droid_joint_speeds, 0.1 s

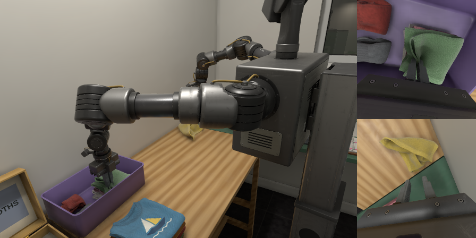R joints 105 34 -126 70 -63 14 -128, 650 -398 186, 13 -4 -99, 96 -24 14, 31. L joints 94 37 -124 79 -57 11 -41, 577 360 74, 0 -5 -100, 9 -99 5, 5. Torso joints 763. Base. Camera -161 784 662, 59 -71 -37, -78 -63 -4

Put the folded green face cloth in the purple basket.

[0.01, 0.00, 0.00, 0.02, -0.01, -0.01, 0.01, 0.72, 0.01, 0.21, 0.09, 0.04, 0.14, 0.17, -0.14, 0.95, 0.000, 0.000, 0.000, 0.00]
